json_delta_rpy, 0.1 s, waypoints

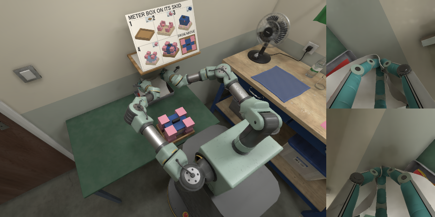R 796 -102 177, 93 0 -37, -37 0 -93, 0, tips 0 -7 148, 7 6 149, -6 6 148. L 795 91 171, 93 0 -37, 37 0 93, 1, tips 0 7 149, 7 -5 149, -8 -6 149. Base. Camera -19 373 993, 51 -30 -81, -51 -86 0

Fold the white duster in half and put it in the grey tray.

{"right": {"position": {"x": 10.4, "y": 0.3, "z": -6.2}, "rotation": {"roll": 0.1, "pitch": 1.0, "yaw": 0.0}, "thumb": {"thumb_x": 0.0, "thumb_y": 12.7, "thumb_z": -6.2}, "index": {"index_x": -13.5, "index_y": -9.8, "index_z": -9.1}, "middle": {"middle_x": 11.2, "middle_y": -9.2, "middle_z": -8.1}}, "left": {"position": {"x": 10.9, "y": 0.6, "z": -6.0}, "rotation": {"roll": -0.4, "pitch": 1.1, "yaw": 0.0}, "grip": 0.00, "thumb": {"thumb_x": 0.0, "thumb_y": -13.3, "thumb_z": -6.8}, "index": {"index_x": -13.2, "index_y": 8.7, "index_z": -8.6}, "middle": {"middle_x": 14.5, "middle_y": 9.1, "middle_z": -8.9}}, "base": {"forward": 0.2, "left": -0.6, "turn_left": 0.0}}
